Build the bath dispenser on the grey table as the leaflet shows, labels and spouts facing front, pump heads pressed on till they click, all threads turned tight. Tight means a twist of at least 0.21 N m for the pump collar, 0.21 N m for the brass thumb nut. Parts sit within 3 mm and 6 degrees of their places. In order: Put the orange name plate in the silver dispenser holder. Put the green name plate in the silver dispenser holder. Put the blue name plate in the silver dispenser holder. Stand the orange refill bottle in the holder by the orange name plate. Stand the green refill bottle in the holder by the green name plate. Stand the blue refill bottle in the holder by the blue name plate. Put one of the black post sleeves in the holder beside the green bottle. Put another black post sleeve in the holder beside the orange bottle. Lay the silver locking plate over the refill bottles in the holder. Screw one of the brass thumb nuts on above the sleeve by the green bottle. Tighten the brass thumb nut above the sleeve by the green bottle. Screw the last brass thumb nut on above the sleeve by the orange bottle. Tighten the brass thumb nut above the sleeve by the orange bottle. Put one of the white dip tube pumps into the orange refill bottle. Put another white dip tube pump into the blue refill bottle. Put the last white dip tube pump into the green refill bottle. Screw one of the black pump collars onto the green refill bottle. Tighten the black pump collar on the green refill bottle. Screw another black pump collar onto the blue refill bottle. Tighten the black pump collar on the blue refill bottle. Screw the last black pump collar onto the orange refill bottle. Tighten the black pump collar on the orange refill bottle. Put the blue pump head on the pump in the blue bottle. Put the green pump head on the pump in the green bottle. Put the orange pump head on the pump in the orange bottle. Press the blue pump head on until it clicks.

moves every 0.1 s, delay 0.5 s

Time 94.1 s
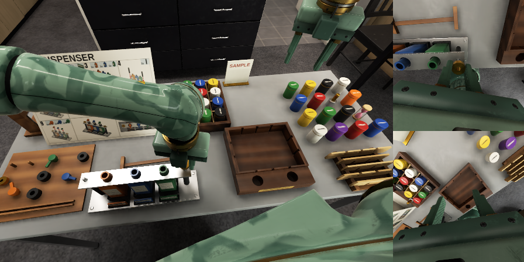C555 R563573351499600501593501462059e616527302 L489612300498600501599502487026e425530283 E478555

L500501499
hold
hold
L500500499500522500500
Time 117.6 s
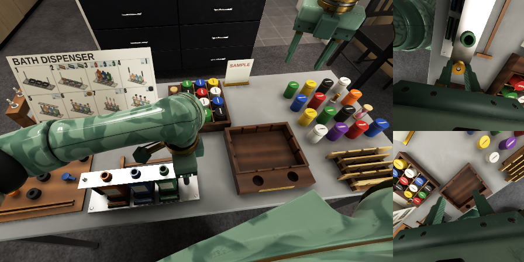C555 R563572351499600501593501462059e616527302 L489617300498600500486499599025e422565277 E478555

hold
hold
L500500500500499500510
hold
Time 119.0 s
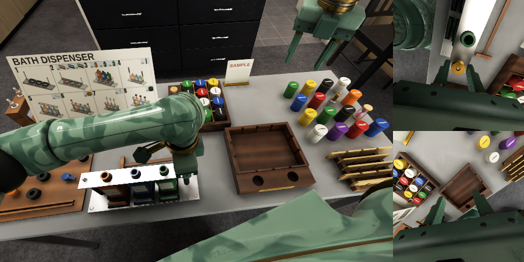C555 R563572351499600501593501462059e616527302 L489617300498600501471498596035e421564278 E478555

L500499500500446500500
L500500500500446500500
L500500500500446500500
L500499499500446500500
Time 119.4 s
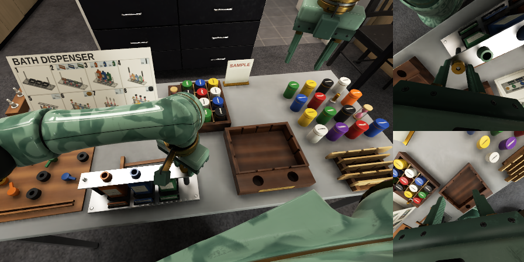C555 R563572351499600501593501462059e616527302 L489617300498600501412498548035e421558279 E478555

L500499499500447500500e501489502
L500500499500446500500
L500500500500446500500
L500499500500446500500
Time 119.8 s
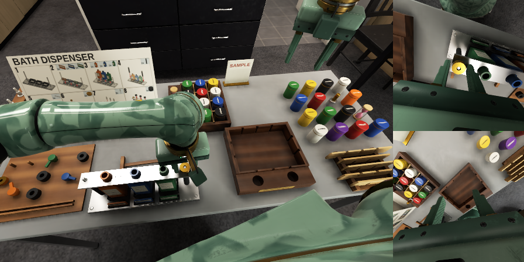C555 R563572351499600501593501462059e616527302 L489617300498600501404499472035e421552281 E478555

L500499499500447500500
L500500499500446500500
L500500499500446499500
L500499499500446499500
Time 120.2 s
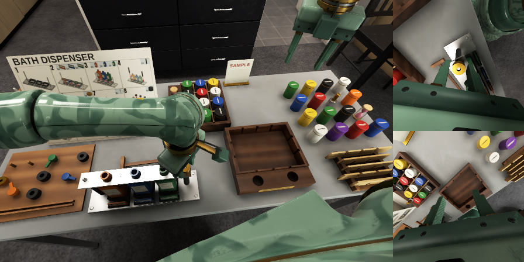C555 R563572351499600501593501462059e616527302 L489617300498600501452500412035e422547282 E478555

L499499499500446500500
L500499500500447500500
L500500500500447500500
L500500499500446499500
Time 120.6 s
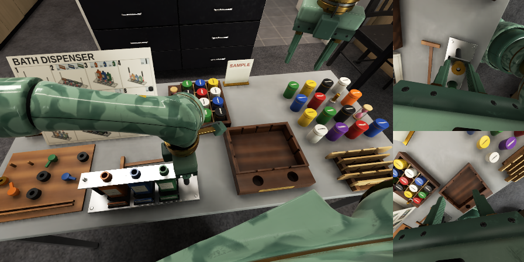C555 R563572351499600501593501462059e616527302 L489617300498600501528502404035e423541283 E478555

L500500499500456499500e503491500
L500499499500476500500
hold
hold
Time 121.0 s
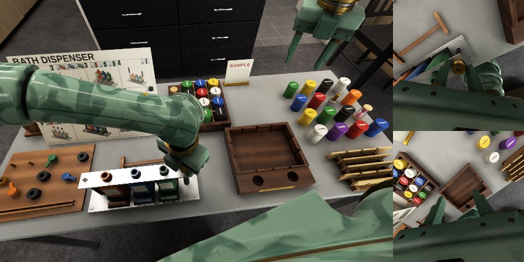C555 R563572351499600501593501462059e616527302 L489617300498600501588502452035e425534283 E478555

hold
L499500500500501500480
hold
hold
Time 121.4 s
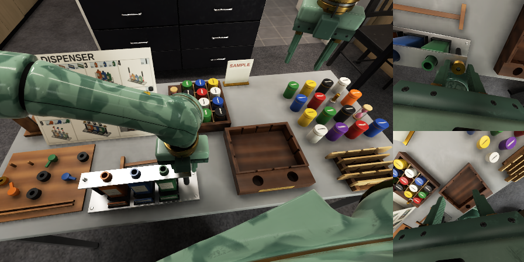C555 R563572351499600501593501462059e616527302 L489617300498600501599501510035e427530284 E478555

hold
L500499500500510500500
L500499500500530500500
L500499500500546500500
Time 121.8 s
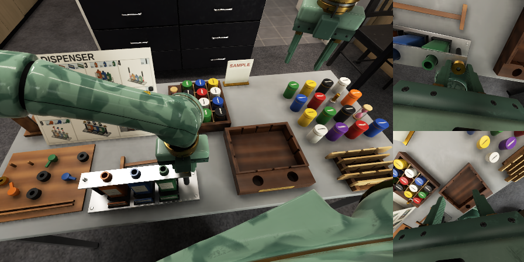C555 R563572351499600501593501462059e616527302 L489617300498600501599502510026e427530284 E478555

L500499500500553500500
L500499500500554500500
L500499500500554500500
L500499500500554500500
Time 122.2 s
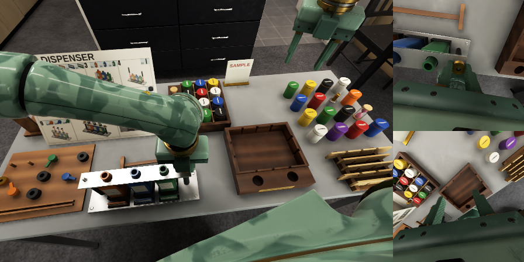C555 R563572351499600501593501462059e616527302 L489617300498600501600502499025e427530284 E478555

L501499500500554500500
L501499500500554500500
L501499500500554500500e497517498
L501499500500554500500
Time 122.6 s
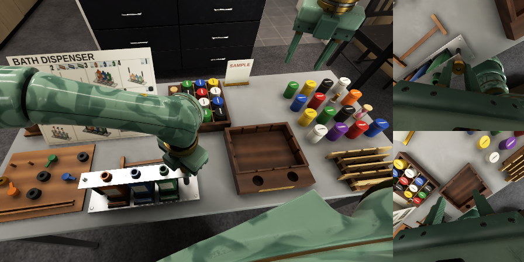C555 R563572351499600501593501462059e616527302 L489617300499600501572502431025e424536283 E478555

L501499500500554500500
L501499500500554500500
L501499500500554500500
L500498500500554500500
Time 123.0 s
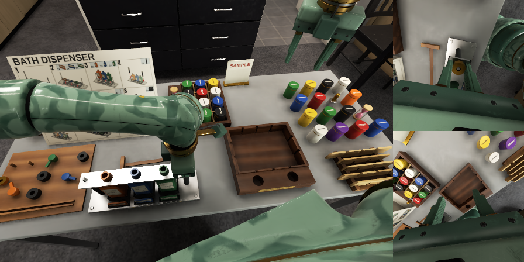C555 R563572351499600501593501462059e617527302 L489617300499600501501501400025e423542283 E478555

L500498500501554500500
L500498500501554500500
L500498500501554500500e500515497
L500498500501554500500
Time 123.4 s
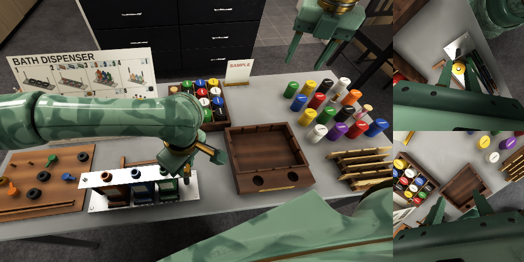C555 R563572351499600501593501462059e617527302 L489617300499600500430499428025e421549282 E478555

L500498500501554500500
L500498500501554500500
L500498500501554500500
L500498500501554500500e501514495
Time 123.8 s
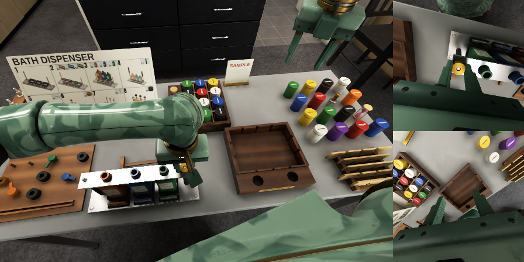C555 R563572351499600501593501462059e616527301 L489617300498600500400498499025e421554280 E478555

L500498500501553500500
L500498501501544500500
L500498501501524500500
hold
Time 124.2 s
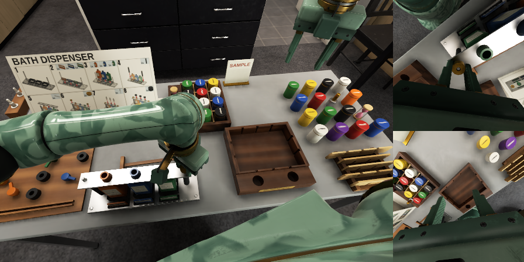C555 R563572351499600501593501462059e616527301 L489617300498600500429498570025e421559279 E478555

hold
L500500500500500500500
hold
hold
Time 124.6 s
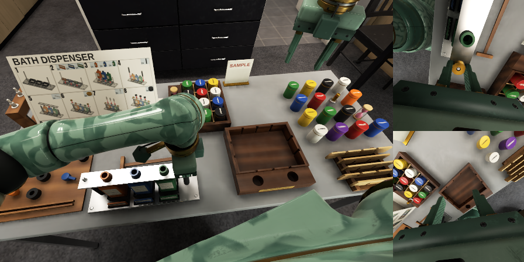C555 R563572351499600501593501462059e616527302 L489617300498600500488499599025e421565277 E478555

hold
L500500500500499500510
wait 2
L500500499500500500500
L500499499500499500500
L500499499500484500500
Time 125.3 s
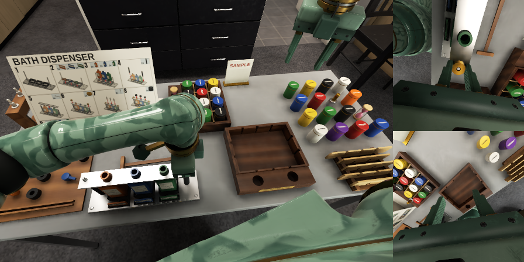C555 R563572351499600501593501462059e616527302 L489617300498600500491499600025e422565277 E478555

L500498500500463500500
L500498500500450500500
L500499499500446500500
L500500499500446500500
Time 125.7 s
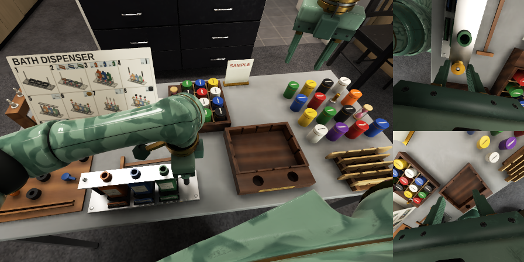C555 R563572351499600501593501462059e616527302 L489617300498600501491499600035e422565277 E478555

L500500499500446500500e499490503
L500499500500446500500
L500499499500446500500
L500499500501447500500
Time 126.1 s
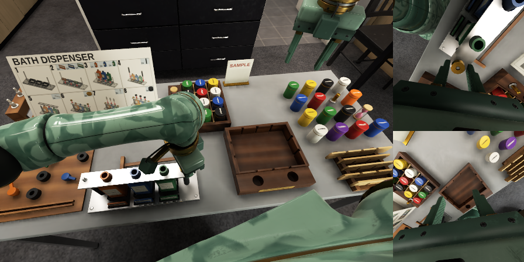C555 R563572351499600501593501462059e616527302 L489617300498600501441498580035e421561278 E478555

L500500499500447500500
L500500499500446499500
L500500500500446500500e500489502
L500499500500446500500
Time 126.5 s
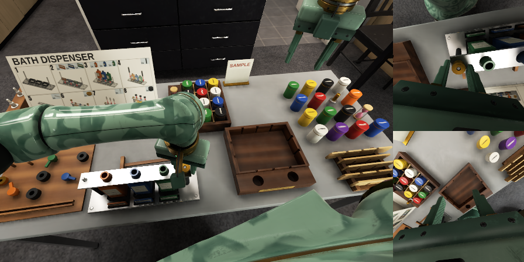C555 R563572351499600501593501462059e616527302 L489617300498600500401498514035e421556280 E478555

L500499499500446500500
L500499499500446500500
L500500499500447500500
L500500500500462500500
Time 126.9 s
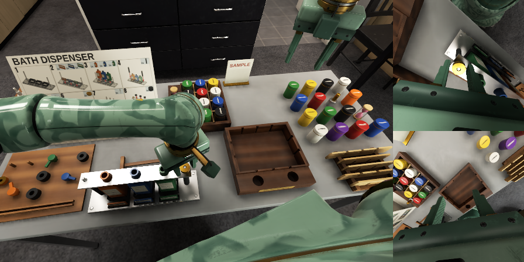C555 R563572351499600501593501462059e616527302 L489617300499600501420499440035e421550281 E478555

L500499500500483500500
hold
hold
L499500499500500499480
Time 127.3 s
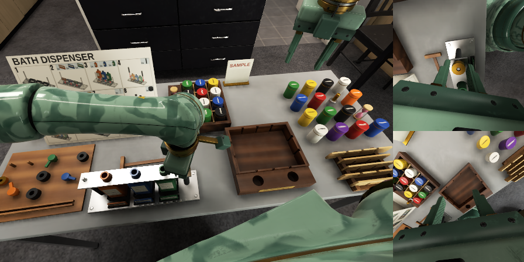C555 R563572351499600501593501462059e616527302 L489617300498600501485501401035e422545282 E478555

hold
hold
hold
L500500500500501500500
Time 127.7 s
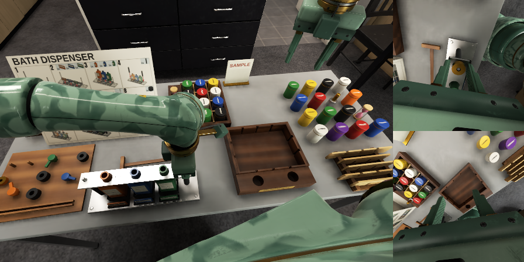C555 R563572351499600501593501462059e616527302 L489617300498600501510501401035e423542283 E478555

L500500500500517501500
L500500500500539501500
L500500500500552500500
L500499500500556500500e497517497
L500499500500556500500
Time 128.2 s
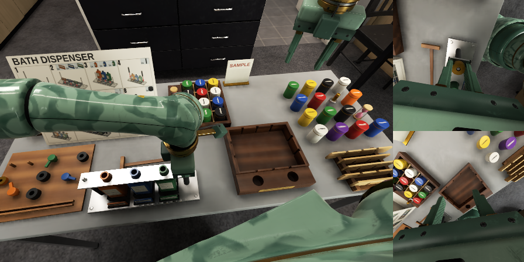C555 R563572351499600501593501462059e616527302 L489617300499600501510501401025e422542283 E478555

L500499500500556500500
L500499500500556500500
L500499500500557500500
L500499501500557500500
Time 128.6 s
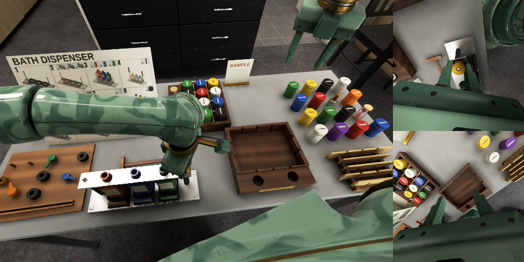C555 R563572351499600501593501462059e616527302 L489617300498600501455500411025e422545282 E478555

L500499501500556500500
L500499501501550500500e500514496
L500499501501541500500
L500499501501526500500
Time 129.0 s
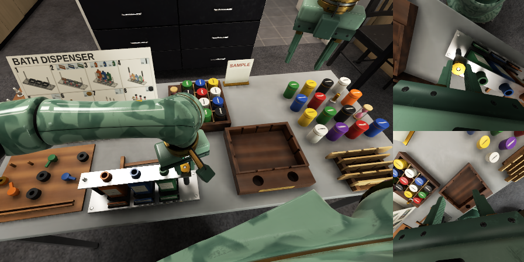C555 R563572351499600501593501462059e616527302 L489617300498600501404499471025e421552281 E478555

L500499500500512500500
L500499500
hold
L500499500500501500512
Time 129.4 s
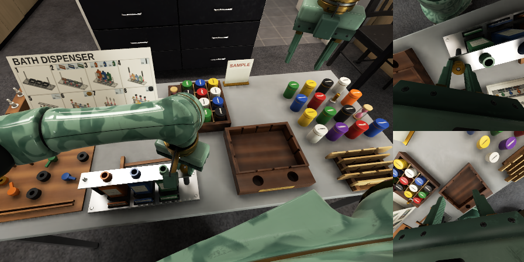C555 R563572351499600501593501462059e616527302 L489617300498600500411498545025e421557280 E478555

hold
hold
hold
hold
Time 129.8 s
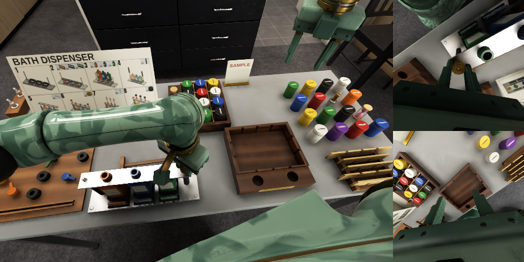C555 R563572351499600501593501462059e616527302 L489617300498600501419498558026e421559279 E478555

L500494499
L500485499
L500478499
L500475499
L500481499
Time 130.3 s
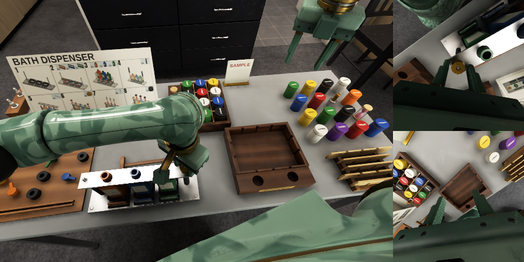C555 R563572351499600501593501462059e616527302 L489617300498600501419498559038e421559279 E478555

hold
hold
L500500500
hold
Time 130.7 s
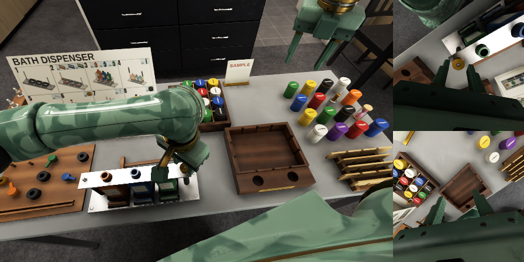C555 R563572351499600501593501462059e616527302 L489612300498600501419498559038e420555280 E478555

B500504495
B500514484
B501526469
B502538455
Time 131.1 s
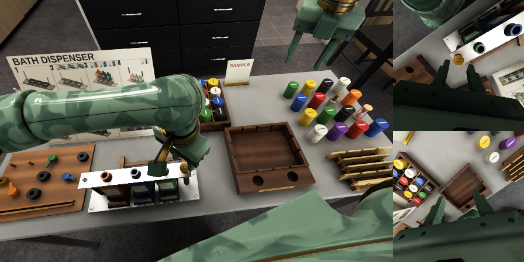C555 R563572351499600501593501462059e616527302 L489607300498600501419498559038e420551281 E478555

B503548443
B504556434
B504561427
B505564424
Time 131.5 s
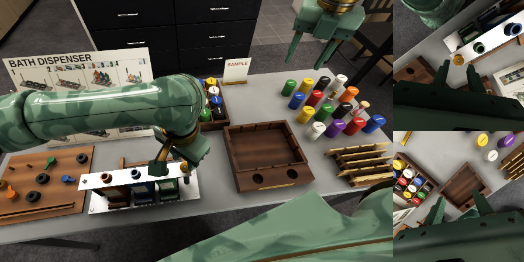C555 R563573351499600501593501462059e616527303 L489607300498600500419498559038e420551280 E478555

B505563425
B504560429
B503554436
B503546446
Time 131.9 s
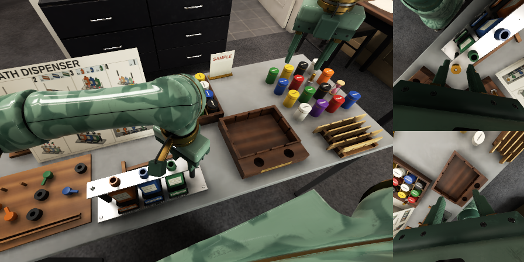C555 R563572351499600501593501462059e617527306 L489607300498600500419498559038e421551280 E478555

B502535459
B501523473
hold
hold
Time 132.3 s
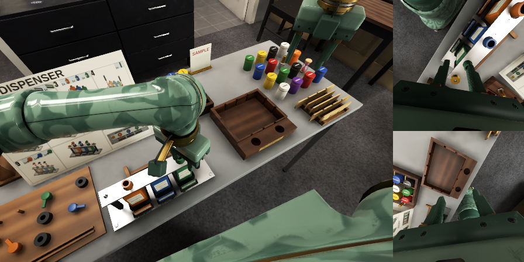C555 R563572351499600501593501462059e617527305 L489607300498600501419498559038e422551280 E478555

hold
hold
hold
hold
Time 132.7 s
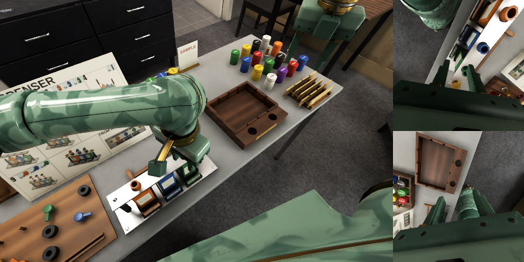C555 R563572351499600501593501462059e617527302 L489607300499600501419499559038e421551281 E478555

hold
E502500
E518496
E546491
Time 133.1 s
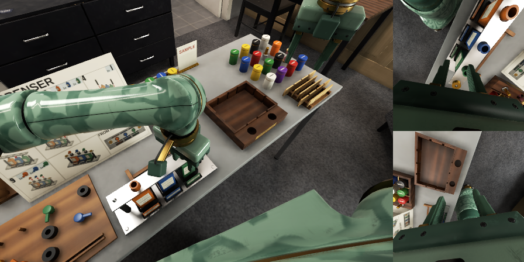C555 R563572351499600501593501462059e617527302 L489607300498600501419498559038e420551281 E478555

E572486
E583484
E569486
hold
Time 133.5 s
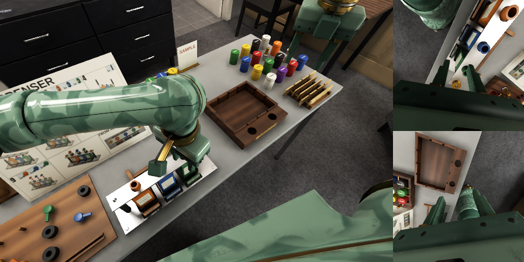C555 R563572351499600501592501462059e617527301 L489607300498600501419498559038e421551281 E478555

hold
hold
hold
hold
